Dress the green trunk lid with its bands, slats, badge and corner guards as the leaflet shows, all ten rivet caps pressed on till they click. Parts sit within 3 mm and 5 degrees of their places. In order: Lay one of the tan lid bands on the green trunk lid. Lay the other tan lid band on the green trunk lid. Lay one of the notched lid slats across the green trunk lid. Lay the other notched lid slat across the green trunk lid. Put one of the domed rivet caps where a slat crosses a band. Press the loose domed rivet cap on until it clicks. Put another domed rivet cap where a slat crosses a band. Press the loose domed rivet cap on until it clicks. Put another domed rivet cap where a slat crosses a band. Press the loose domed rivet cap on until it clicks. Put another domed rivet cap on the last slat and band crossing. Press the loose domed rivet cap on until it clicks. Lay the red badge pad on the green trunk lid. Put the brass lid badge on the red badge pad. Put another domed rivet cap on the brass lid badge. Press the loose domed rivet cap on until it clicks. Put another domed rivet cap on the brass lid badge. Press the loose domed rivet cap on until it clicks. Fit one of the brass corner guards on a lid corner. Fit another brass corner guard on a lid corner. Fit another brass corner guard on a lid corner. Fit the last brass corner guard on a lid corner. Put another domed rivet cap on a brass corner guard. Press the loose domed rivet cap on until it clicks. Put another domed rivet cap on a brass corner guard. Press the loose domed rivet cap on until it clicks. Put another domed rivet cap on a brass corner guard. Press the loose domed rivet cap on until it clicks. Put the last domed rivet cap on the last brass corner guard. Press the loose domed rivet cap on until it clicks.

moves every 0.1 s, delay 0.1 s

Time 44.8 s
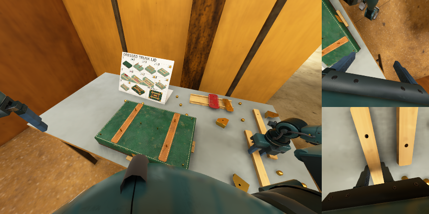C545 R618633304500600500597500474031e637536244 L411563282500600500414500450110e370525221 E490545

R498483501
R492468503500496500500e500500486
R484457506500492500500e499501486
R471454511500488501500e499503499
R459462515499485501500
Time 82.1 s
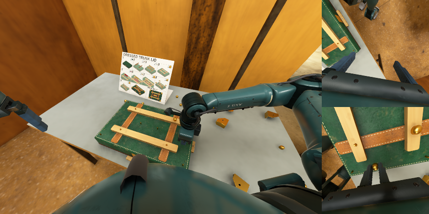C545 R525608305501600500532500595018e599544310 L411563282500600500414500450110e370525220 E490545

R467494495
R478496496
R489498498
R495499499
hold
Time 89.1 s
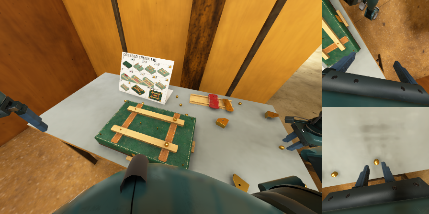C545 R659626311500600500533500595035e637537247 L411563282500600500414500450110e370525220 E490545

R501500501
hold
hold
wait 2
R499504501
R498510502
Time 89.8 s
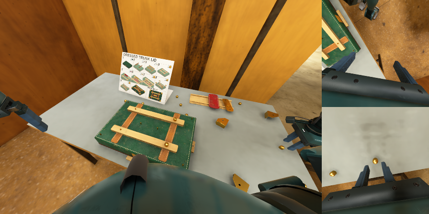C545 R660626311500600500532500595035e637537248 L411563282500600500414500450110e370525221 E490545

R498516501
R499518500
R500515500
R500510500
hold
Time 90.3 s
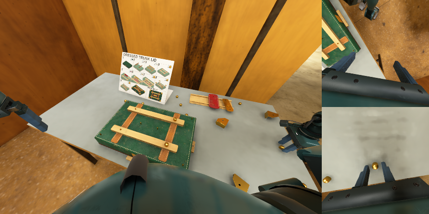C545 R659633312500600500533500595035e637538252 L411563282500600500414500450110e370525221 E490545

hold
R500500500
R500500501500500499465
hold
R500500500500500500500
hold
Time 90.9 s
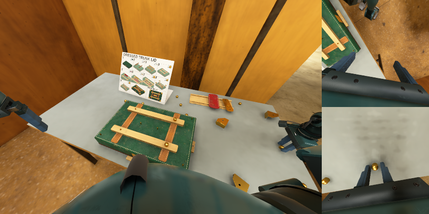C545 R659634312501600500533500595025e637538253 L411563282500600500414500450110e370525221 E490545

hold
hold
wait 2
R497493501
R492485502
R477479506e501499487
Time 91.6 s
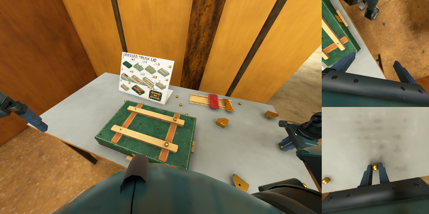C545 R659633312500600500533500595018e637538252 L411563282500600500414500450110e370525220 E490545

R462477510e501500488
R447480514e500500494
R440485515e500500504
R437489516e499502511
R435490517
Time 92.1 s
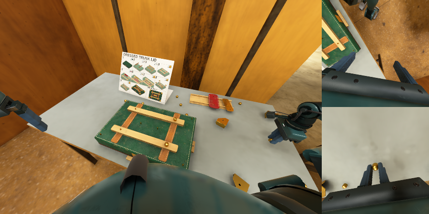C545 R638623317501600500533499595018e637537248 L411563282500600500414500450110e370525221 E490545

R435490517
R434490516
R436490516
R437490516
R435489517500500500500
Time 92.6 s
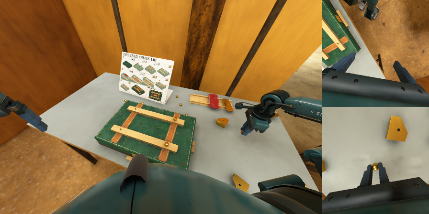C545 R604617324500600500532500595018e636538260 L411563282500600500414500450110e370525221 E490545

R435489517e484501547
R435489517e478499550
R435489517
R435490516
R436489516
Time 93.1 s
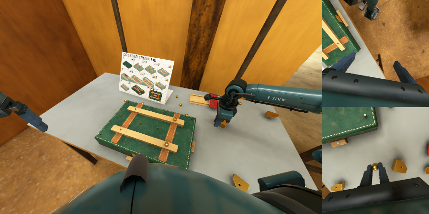C545 R570612332501600500532500595018e626540285 L411563282500600500414500450110e370525221 E490545

R435489516
R436489517e455496543
R435490516
R435489517501500500500
R435489516
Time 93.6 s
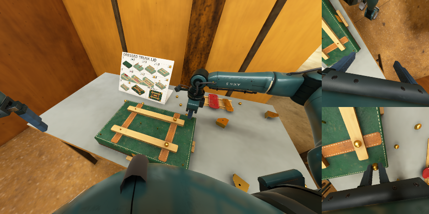C545 R537606340500600499532501595018e603539308 L411563282500600500414500450110e370525221 E490545

R435489516
R435490516
R436489516
R435489516
R436489515
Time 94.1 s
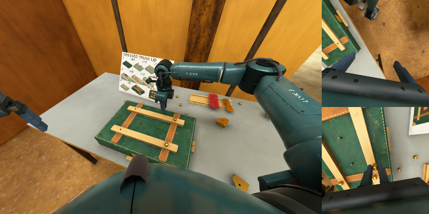C545 R503600348500600499533501595018e572538320 L411563282500600500414500450110e370525221 E490545

R436490516
R437493516
R446505514
R460517510
R478521507
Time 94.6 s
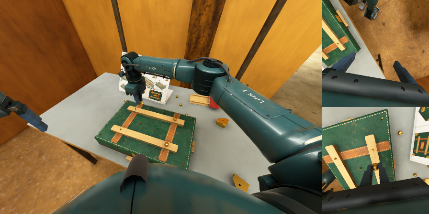C545 R471598355501600499533501595018e535539317 L411563282500600500414500450110e371525221 E490545

R491519504
R499512503
R500506501
hold
R500501500
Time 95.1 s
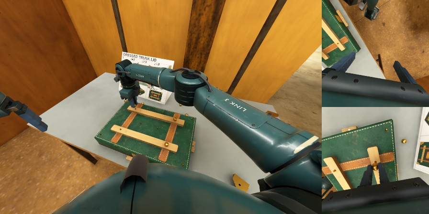C545 R464605357500600499533501595018e524543312 L411563282500600500414500450110e370525221 E490545

hold
hold
hold
R501503500
R501506501
R501509501
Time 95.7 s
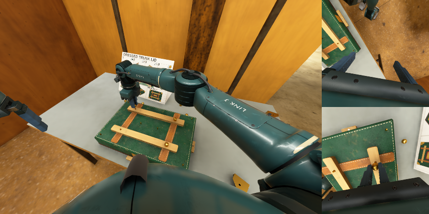C545 R465606357500600499533500595018e524543312 L411563282500600500414500450110e370525221 E490545

R500509500
R501510500501500500500
R501509500
R500507500
R500505500
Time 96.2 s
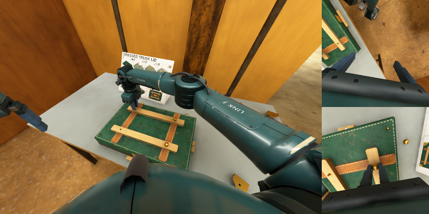C545 R465611357500600500532500595018e524546312 L411563282500600500414500450110e370525221 E490545

hold
hold
R501502500499500500510
R501502500499500500508
R500501500500500500500
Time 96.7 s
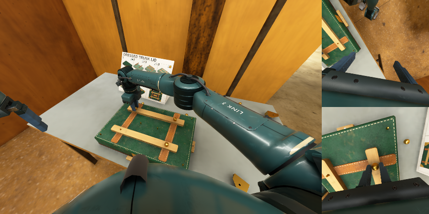C545 R465612357500600500533500595027e524546312 L411563282500600500414500450110e370525221 E490545

hold
R500497500
R500494501
R500492501499500500500
R500493501
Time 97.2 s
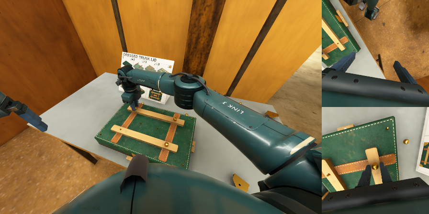C545 R465610357500600500532500595026e524546312 L411563282500600500414500450110e370525221 E490545

R500495500499500500474
R500497500
hold
R500500500
R500503500
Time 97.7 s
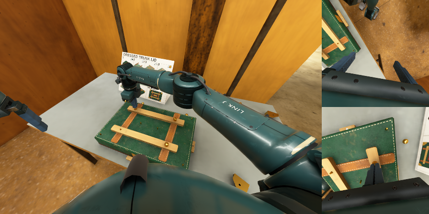C545 R465608357500600499532501595000e523545312 L411563282500600500414500450110e370525221 E490545

R500506500
R501509500
R501512500
R501516500
R501519500
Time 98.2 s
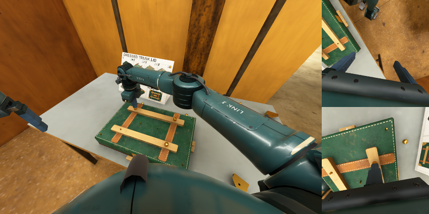C545 R465609358500600499532501595000e523545312 L411563282500600500414500450110e370525221 E490545

R501520500
hold
hold
R501512500
R503505500500500500500
R517497502
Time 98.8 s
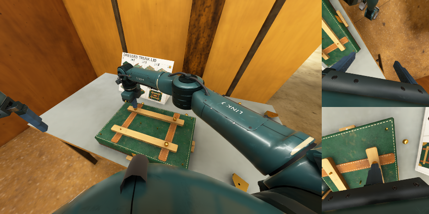C545 R465609358500600499532501595000e522546312 L411563282500600500414500450110e370525221 E490545

R535491503
R552493505
R559502504500500500535
R564507505
R563508504
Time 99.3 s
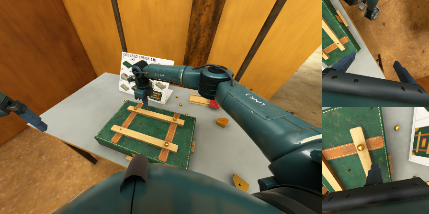C545 R484607359499600500532500595003e547543320 L411562282500600500414500450110e370525221 E490545

R564508505
R564508505
R564508505e551498491
R563508504e546498489
R563508505e542499487
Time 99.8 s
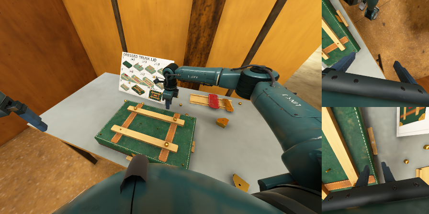C545 R517611362499600500532500595035e577543319 L411563282500600500414500450110e370525220 E490545

R560510505
R546520503
R529529501
R512528500
R504520501500500499500
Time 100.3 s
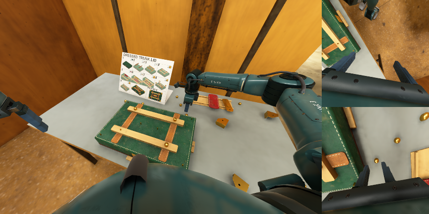C545 R543620364499600500532500595035e594546313 L411563282500600500414500450110e370525220 E490545

R500511501
R500505500
hold
hold
hold
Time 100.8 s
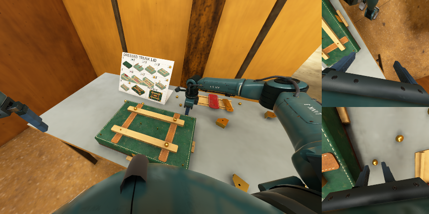C545 R544626365500600500532500595035e593549312 L411563282500600500414500450110e370525220 E490545

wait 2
R500504500
R500510499
R500516499
R500518499
R500515499
R500510500
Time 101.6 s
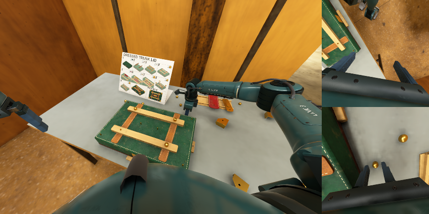C545 R544631364500600500532500595035e592551313 L411563282500600500414500450110e370525220 E490545

hold
hold
hold
R500500500500500500465
hold
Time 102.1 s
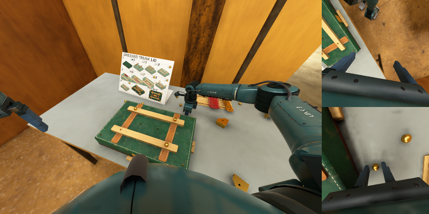C545 R544634364500600500532500595035e592553313 L411563282500600500414500450110e370525220 E490545

R500500500
hold
hold
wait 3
R500493500
R500483500
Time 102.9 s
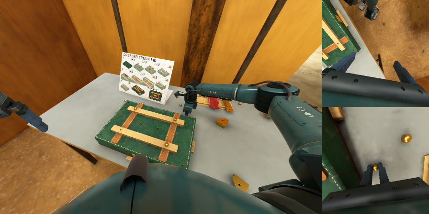C545 R544634364500600500532500595018e592553313 L411563282500600500414500450110e370525220 E490545

R499467500
R497455498
R484452493
R469457487
R454472480
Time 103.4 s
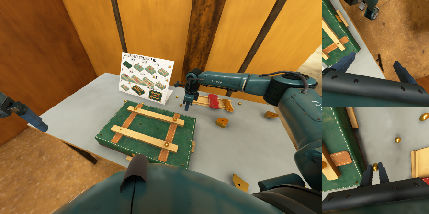C545 R540614362500600500532500595018e595545312 L411563282500600500414500450110e370525221 E490545

R446486476e476492511
R443495474e468497513
R442497474e465499512
R443498475e462500511
R442498475
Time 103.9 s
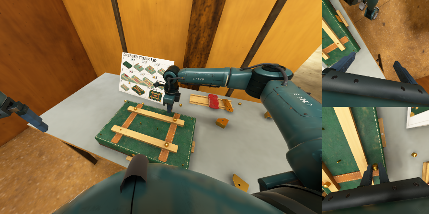C545 R515608350500600500532500595018e581542318 L411563282500600500414500450110e370525220 E490545

R442498474
R442497474
R442498474
R442497474
R442497474501500500500
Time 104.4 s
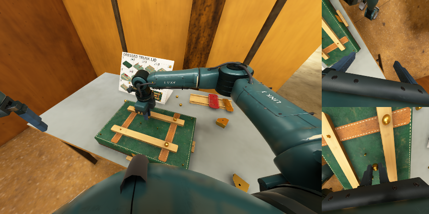C545 R482607335500600499532501595018e558542321 L411563282500600500414500450110e370525221 E490545

R444497475
R450497478
R457498481
R470499486500500501500
R481499491
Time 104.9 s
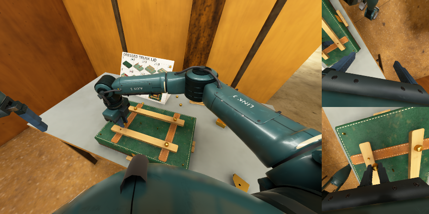C545 R458605324501600500533500595018e532542316 L411563282500600500414500450110e371525221 E490545

R490499496
R495500498
hold
hold
hold
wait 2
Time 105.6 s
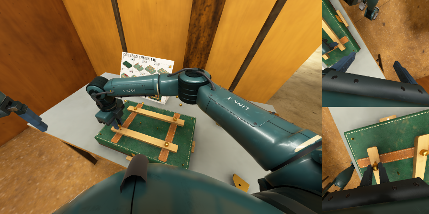C545 R452605321500600500532500595018e527542314 L411563282500600500414500450110e370525221 E490545

R500503500
R500506501
R500508501
R500509500
R500509500
R500509500
